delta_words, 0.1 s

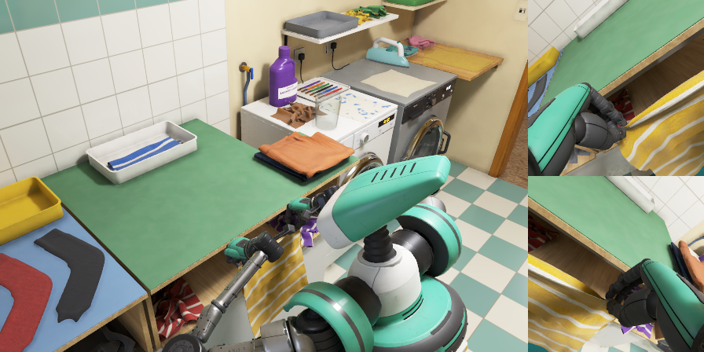R 100 934 1105, -14 99 8, -69 -16 71, 0, tips 15 40 123, 24 53 125, 6 53 124, -10 43 56, -22 42 51. L -61 937 939, -7 98 16, 69 16 -71, 0, tips 14 -36 125, 22 -48 125, 4 -51 126, -10 -43 56, -22 -42 51. Base. Camera 1791, 0 55 83, 100 0 0

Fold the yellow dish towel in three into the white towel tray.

R up 34 away 1 tipaway 0t502517493i498491497m499493496r500500500l500500500 L right 1 up 34 away 1 tipaway 0t504476490i497511495m501511494r500500500l501500500 B500500500
